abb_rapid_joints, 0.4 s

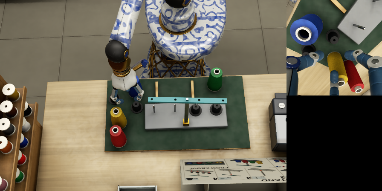R joints 50 15 23 108 0 51 -36, 454 -199 1030, 16 4 -99, 98 13 16, 46, tips 0 -31 147, 27 16 146, -27 16 147. Torso joints 542. Base. Camera 1106 -53 2401, -43 -6 -90, 1 100 -7
MoveAbsJ [49.9,15.1,22.7,108.0,0.5,51.0,-35.9], vmax, fine, tool0;
g_MoveTo 46.0;
Set_thumb [0.0,-31.1,146.8];
Set_index [27.0,15.7,146.3];
Set_middle [-26.5,15.5,146.8];
Set_torso [541.7];
Set_base [0.0,0.0,0.0];

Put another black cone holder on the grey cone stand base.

MoveAbsJ [57.1,19.6,20.3,110.2,1.5,44.9,-48.7], vmax, fine, tool0;
g_MoveTo 45.9;
Set_thumb [0.0,-31.3,146.8];
Set_index [27.1,15.7,146.2];
Set_middle [-26.6,15.5,146.7];
Set_base [0.1,0.0,0.0];
